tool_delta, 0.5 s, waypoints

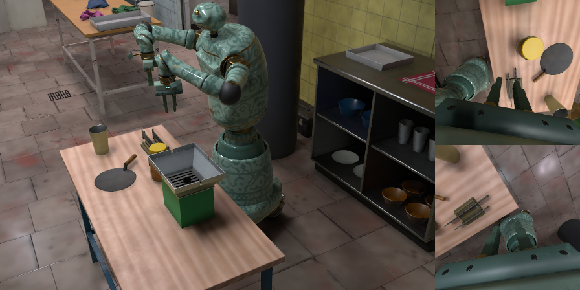R -359 847 2138, 0 100 0, -14 0 99, 32. L -227 824 1769, 0 100 0, -99 0 -14, 24. Base. Camera 1111, -2 49 87, 100 4 0

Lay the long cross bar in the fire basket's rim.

R500500500 L368573602499500474506
